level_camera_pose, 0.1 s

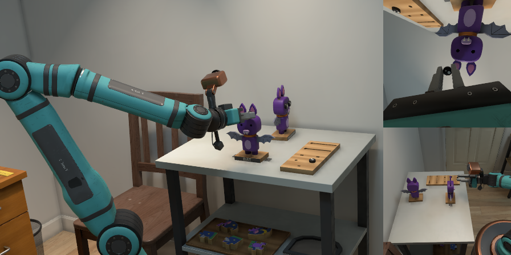R 141 469 1650, 77 17 62, -64 29 71, 20. Camera 642, -3 28 96, 99 10 0
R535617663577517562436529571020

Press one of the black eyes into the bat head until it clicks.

R528625666561521577421510560000
